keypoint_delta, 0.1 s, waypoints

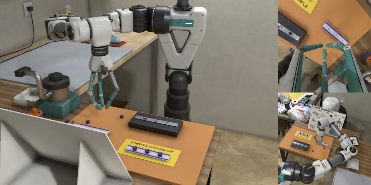R -136 532 1021, 0 100 0, -97 0 25, 14, tips 0 -13 200, 11 7 200, -12 7 199. Camera 628, 0 42 91, 100 0 0

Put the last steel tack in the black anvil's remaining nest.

R407506509503499499495499504t500500500i500500500m500500500
